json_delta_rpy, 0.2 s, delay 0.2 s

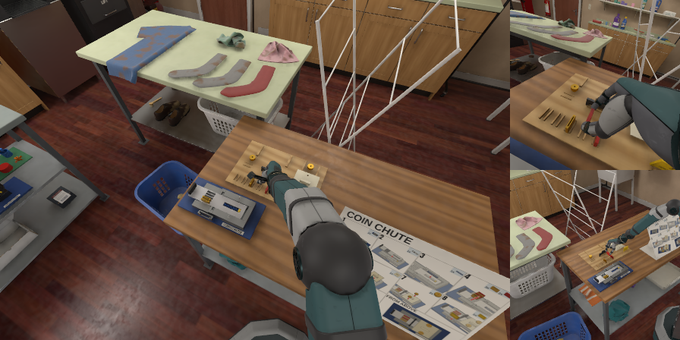R 17 727 87, -40 25 -88, 52 85 1, 18, tips 15 24 124, 15 69 125, 7 45 63. Base. Head 85 55. Camera -54 245 826, 5 57 -82, 100 -9 0

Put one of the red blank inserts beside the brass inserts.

{"arm": {"position": {"x": 44.9, "y": 11.0, "z": 0.9}, "rotation": {"roll": 0.1, "pitch": 0.1, "yaw": -3.4}, "grip": 0.03}}
